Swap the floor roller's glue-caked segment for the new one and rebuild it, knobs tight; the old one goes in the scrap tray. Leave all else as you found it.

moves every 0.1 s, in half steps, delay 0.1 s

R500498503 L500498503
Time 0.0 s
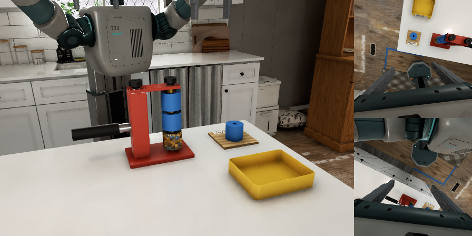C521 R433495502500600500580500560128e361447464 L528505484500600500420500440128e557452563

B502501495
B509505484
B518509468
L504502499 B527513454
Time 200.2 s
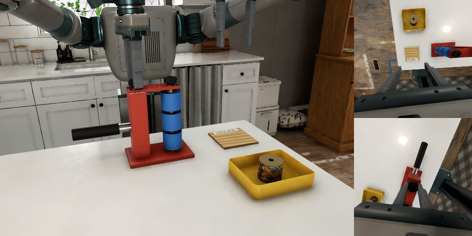C521 R472544426500600500464500593032e388481439 L541523454500600500407500463080e603477507

R498498501500644500500e504466512
R498498501500642500500
R498498501500642500500
R498498501500644500500e510464515
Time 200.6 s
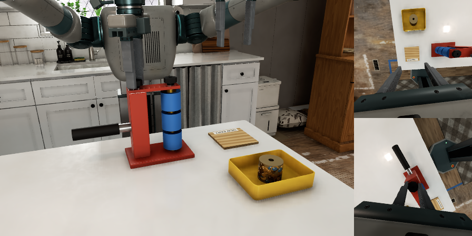C521 R472544426500600500545500589032e388475441 L541523454500600500407500463080e603477507

R498498501500644500500
R498498501500644500500e512458518
R498498501500644500500
R498498501500644500500e516458520
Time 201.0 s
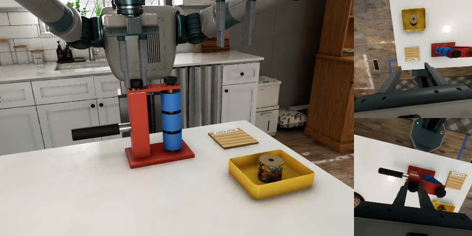C521 R472545426500600500596500527032e389469444 L541523454500600500407500463080e603477507

R498498501500644500500
R498498501500644500500e519456523
R498498501500644500500
R497500500500642500500e523456525
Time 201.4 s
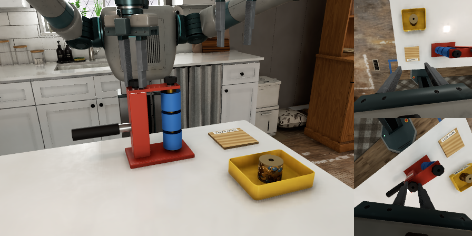C521 R472545426500600500584500446032e391461448 L541523454500600500407500463080e603477507

R497498500500634500500
R497498500500596500500
R496498501500552500500
R496498501500520500500
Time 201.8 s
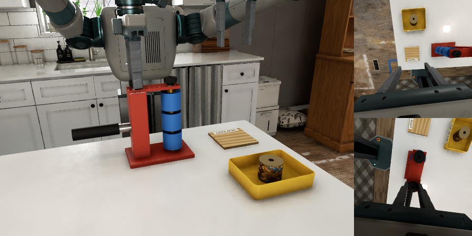C521 R472545426500600500530500405032e394454452 L541523454500600500407500463080e603477507

hold
hold
hold
R497498502500492500513
R497498502500480500500
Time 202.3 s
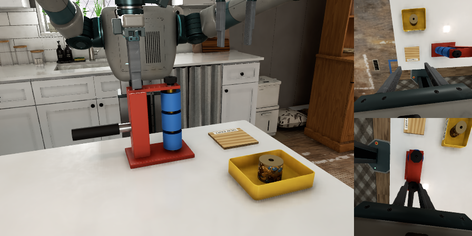C521 R472545426500600500525500403032e394453453 L542523454500600500407500463080e603477507

R497498502500442500500e496522485
R498500501500404500500
R498498501500376500500
R498500501500366500500e488550469
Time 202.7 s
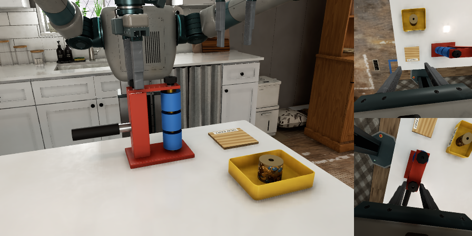C521 R472545426500600500551500414045e393455451 L541523454500600500407500463080e603477507

R497498502500362500500
R497498502500362500500
R497498502500362500500e493546475
R498500501500362500500
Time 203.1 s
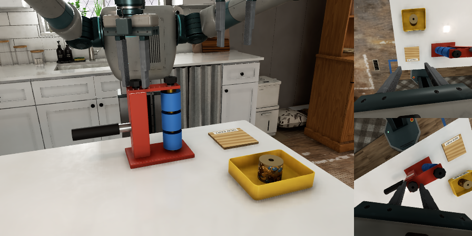C521 R472545426500600500597500476045e390464447 L541523454500600500407500463080e603477507

R498498501500362500500
R497500502498362501500e501540482
R497498502498362501500
R497498502500362500500
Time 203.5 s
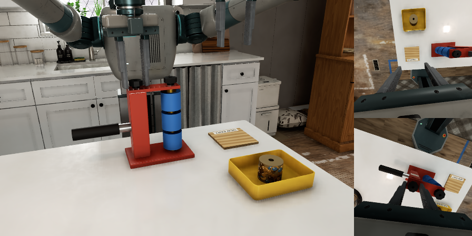C521 R472545426500600500585500553045e388471443 L541523454500600500407500463080e603477507

R497498502500362500500e502538483
R498500501500362500500
R498500501500360500500
R500500503500360500500e504536486
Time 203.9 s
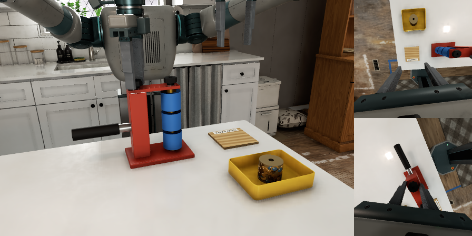C521 R472545426500600500520500598045e388477441 L541523454500600500407500463080e603477507

R498498501500362500500
R500498503500362500500
R497498502500362500500e503530490
R497498502500362500500
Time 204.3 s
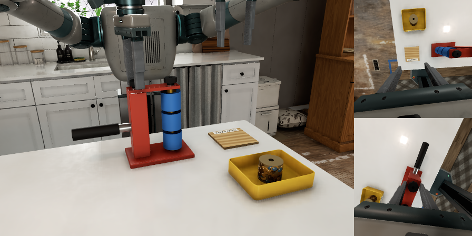C521 R472545426500600500443500582045e388482439 L541523454500600500407500463080e603477507

R497498502500362500500
R498498501499364498500e505528491
R498498501499384498500
R500500503500408500500
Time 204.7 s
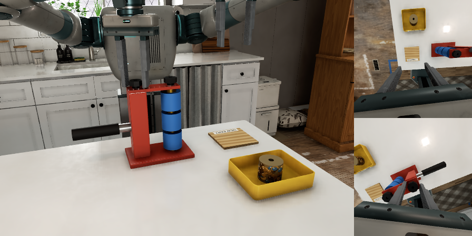C521 R472545426500600500401500516045e388487437 L541523454500600500407500463080e603477507

R498500504500444500500
hold
R498498501
hold
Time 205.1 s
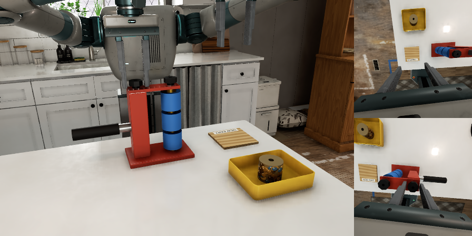C521 R472545426500600500403500475045e389490436 L541523454500600500407500463080e603477507

hold
hold
R498498504500506500460
R497498502500520500460
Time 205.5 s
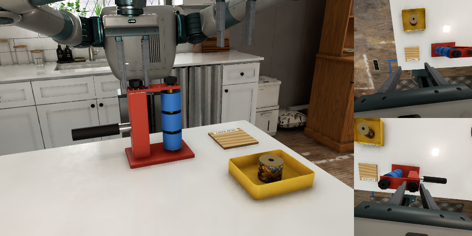C521 R472545426500600500403500475045e389490436 L541523454500600500407500463080e603477507

R497498502500556500460e498488504
R497498502500596500490
R497498502500624500490
R497498502500636500490e501474507
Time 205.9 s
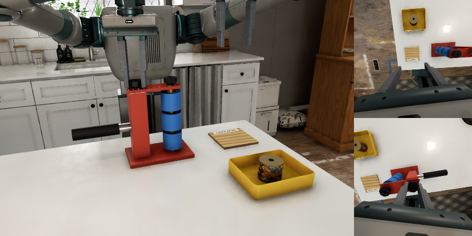C521 R472545426500600500401500510033e388488437 L541523454500600500407500463080e603477507

R498498501498638501500
R498498501498640501500
R498498501498640501500e503470510
R498498501498640501500
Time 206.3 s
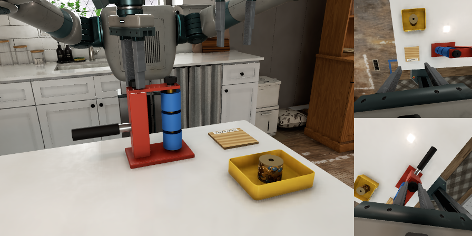C521 R472545426500600500439500579033e388483438 L541523454500600500407500463080e603477507

R498498501500640500500
R498498501500640500500e506468511
R498498501500640500500
R498498501500640500500
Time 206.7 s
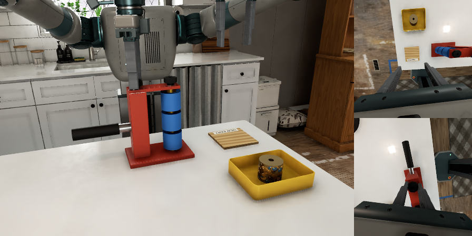C521 R472545426500600500515500599033e388478440 L541523454500600500407500463080e603477507

R498498501500640500500e508464514
R498498501500640500500
R498498501500640500500
R498498501500638500500e512464516
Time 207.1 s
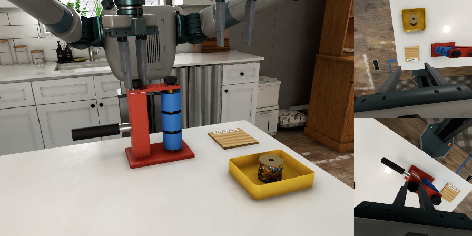C521 R472545426500600500582500557033e388472443 L541523454500600500407500463080e603477507

R498498501500618500500
R498498501500596500500
R498498501500578500500
R498498501500570500500e512478511
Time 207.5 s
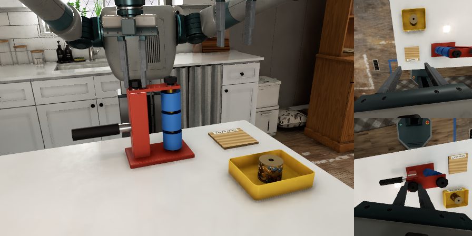C521 R472545426500600500600500493033e389466445 L541523454500600500407500463080e603477507

R498498501500560500500
R498498501500550500500
R498498501500540500500
R498498501500532500500
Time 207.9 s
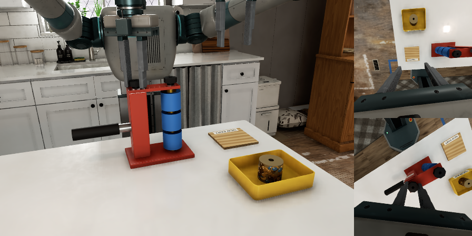C521 R472545426500600500592500461033e391463447 L541523454500600500407500463080e603477507

hold
hold
hold
R498498501500504500500
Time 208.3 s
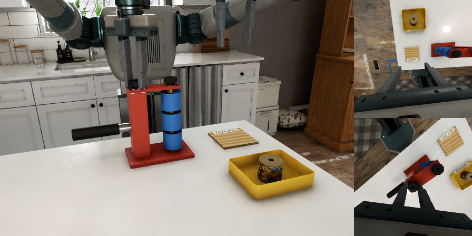C521 R472545426500600500587500451033e391462448 L541523454500600500407500463080e603477507

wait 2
R498498501500502500510
R498498501500502500507
R498496501
hold
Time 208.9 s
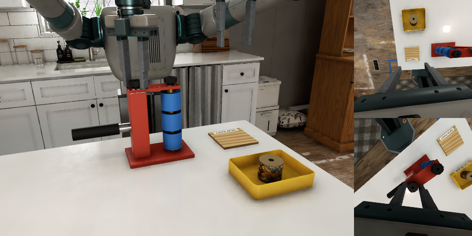C521 R472545426500600500587500451043e391462448 L541523454500600500407500463080e603477507

R497498502500500500512
R497498502
hold
hold
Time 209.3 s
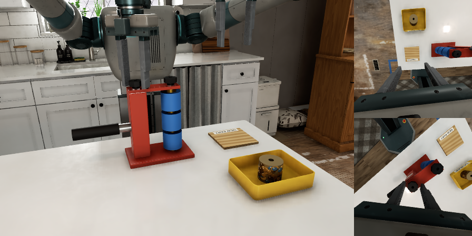C521 R472545426500600500587500451052e391461448 L541523454500600500407500463080e603477507

R497486502
R497464502
R489434506499500498528
R472410510e476462527
R444408516
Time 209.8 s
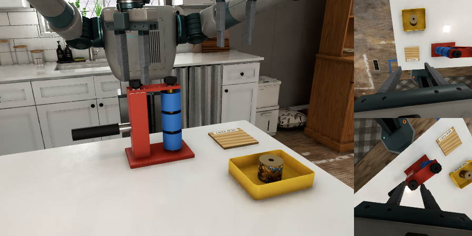C521 R472540426500600500587500451052e390460449 L541523454500600500407500463080e603477507

R418420525
R407442528
R418460525
R443476518
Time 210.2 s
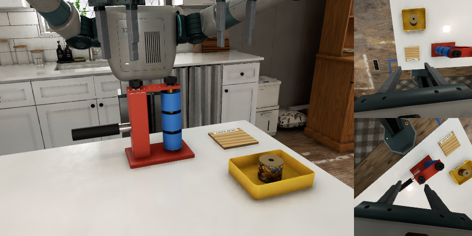C521 R461526430501600499587499451080e379454455 L541523454500600500407500463080e603477507

R469486509
hold
hold
hold
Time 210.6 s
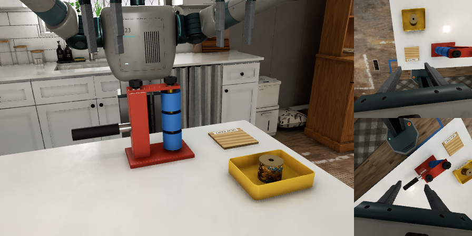C521 R454523432501600500587499451080e372453458 L541523454500600500407500463080e603477507

hold
hold
hold
hold
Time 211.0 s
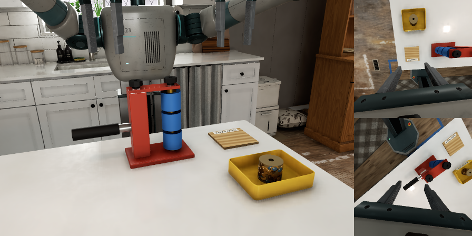C521 R454523432500600500587500451080e372453458 L541523454500600500407500463080e603477507

hold
hold
hold
hold
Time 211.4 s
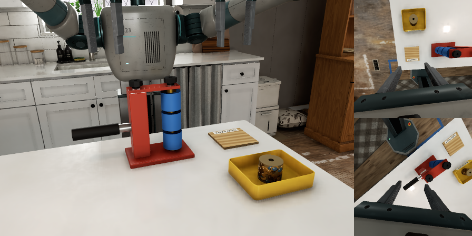C521 R454523432500600500587500451080e372453458 L541523454500600500407500463080e603477507

done
